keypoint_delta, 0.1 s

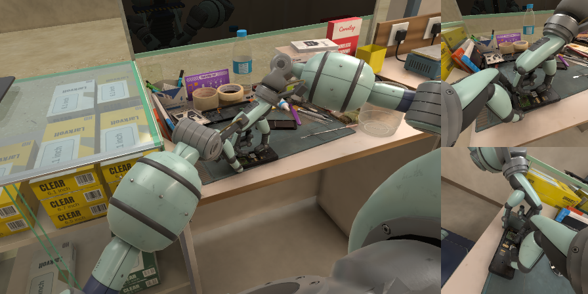R 49 438 578, 7 98 -18, -96 2 -29, 6, tips 18 32 106, 18 62 108, 6 43 73, -10 40 65. L 4 431 550, 46 87 18, 36 1 -93, 27, tips 15 -18 124, 16 -75 125, 6 -44 67, -10 -42 59. Camera 447, -4 58 82, 100 7 0

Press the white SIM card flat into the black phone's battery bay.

R499488503505499501497499498t500500500i500500500m500500500r500500501 L500502500495500513505501486t499493499i500506499m500500500r499500499
